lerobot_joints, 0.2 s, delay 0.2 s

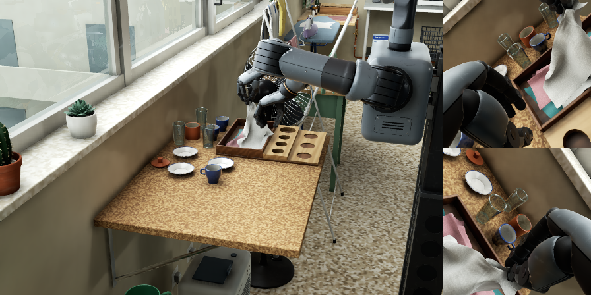R joints 16 56 -11 119 50 -76 11, 571 -297 162, 4 -11 -99, 92 39 0, 0, tips 14 39 124, 24 50 125, 6 50 126, -13 48 121. L joints 100 29 -88 105 -121 75 -80, 446 -123 144, 3 -4 -100, -100 9 -4, 24, tips 17 -26 123, 25 -67 124, 6 -67 124, -14 -66 121. Torso joints 736. Base. Camera 91 1618 794, 27 -88 -39, -96 -29 0
{"right_j1.pos": 16.5, "right_j2.pos": 56.4, "right_j3.pos": -10.6, "right_j4.pos": 119.4, "right_j5.pos": 50.5, "right_j6.pos": -76.4, "right_j7.pos": 11.2, "right_grip.pos": 0, "right_thumb_x.pos": 14.2, "right_thumb_y.pos": 38.5, "right_thumb_z.pos": 123.6, "right_index_x.pos": 23.7, "right_index_y.pos": 49.7, "right_index_z.pos": 124.7, "right_middle_x.pos": 5.6, "right_middle_y.pos": 50.2, "right_middle_z.pos": 126.0, "right_ring_x.pos": -12.6, "right_ring_y.pos": 47.8, "right_ring_z.pos": 121.2, "left_j1.pos": 100.0, "left_j2.pos": 28.6, "left_j3.pos": -87.8, "left_j4.pos": 104.7, "left_j5.pos": -121.2, "left_j6.pos": 75.5, "left_j7.pos": -79.6, "left_grip.pos": 25, "left_thumb_x.pos": 17.0, "left_thumb_y.pos": -26.5, "left_thumb_z.pos": 123.3, "left_index_x.pos": 25.3, "left_index_y.pos": -66.7, "left_index_z.pos": 124.5, "left_middle_x.pos": 5.6, "left_middle_y.pos": -66.7, "left_middle_z.pos": 124.2, "left_ring_x.pos": -14.3, "left_ring_y.pos": -66.4, "left_ring_z.pos": 121.2, "t1.pos": 736.0, "forward.pos": 0.0, "left.pos": 0.0, "turn_left.pos": 0.0}

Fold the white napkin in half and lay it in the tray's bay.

{"right_j1.pos": 15.5, "right_j2.pos": 56.8, "right_j3.pos": -9.6, "right_j4.pos": 120.0, "right_j5.pos": 50.5, "right_j6.pos": -76.8, "right_j7.pos": 12.0, "right_grip.pos": 0, "right_thumb_x.pos": 20.9, "right_thumb_y.pos": 72.9, "right_thumb_z.pos": 106.3, "right_index_x.pos": 21.7, "right_index_y.pos": 30.1, "right_index_z.pos": 114.8, "right_middle_x.pos": 5.6, "right_middle_y.pos": 36.9, "right_middle_z.pos": 118.3, "right_ring_x.pos": -13.1, "right_ring_y.pos": 47.9, "right_ring_z.pos": 121.1, "left_j1.pos": 100.1, "left_j2.pos": 28.7, "left_j3.pos": -87.8, "left_j4.pos": 104.9, "left_j5.pos": -121.4, "left_j6.pos": 75.5, "left_j7.pos": -79.4, "left_grip.pos": 25, "left_thumb_x.pos": 16.8, "left_thumb_y.pos": -26.2, "left_thumb_z.pos": 122.9, "left_index_x.pos": 25.1, "left_index_y.pos": -67.0, "left_index_z.pos": 124.3, "left_middle_x.pos": 5.6, "left_middle_y.pos": -66.6, "left_middle_z.pos": 124.2, "left_ring_x.pos": -14.6, "left_ring_y.pos": -66.4, "left_ring_z.pos": 121.2, "t1.pos": 736.0, "forward.pos": 0.0, "left.pos": 0.0, "turn_left.pos": 0.0}
